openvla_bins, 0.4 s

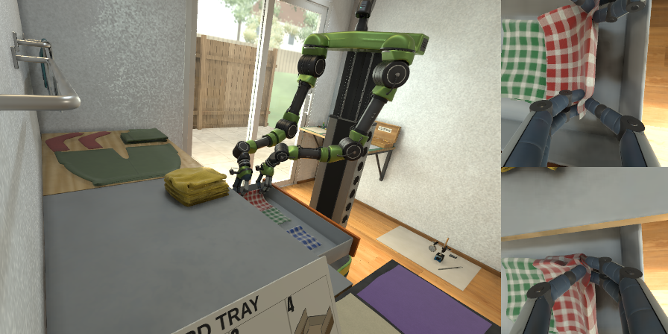R -55 145 1311, -22 97 8, -60 -19 78, 0, tips 0 -6 143, 12 10 145, -12 9 145. L 57 127 1393, -27 96 3, -60 -19 78, 0, tips 0 8 143, 12 -8 146, -12 -8 145. Base. Camera 1382, 12 -93 -36

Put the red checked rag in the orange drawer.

128 128 128 128 128 128 51 128 122 130 128 132 129 128 132 129 128 128 128 128 128 128 52 128 134 130 128 123 129 128 124 129 128 128 128
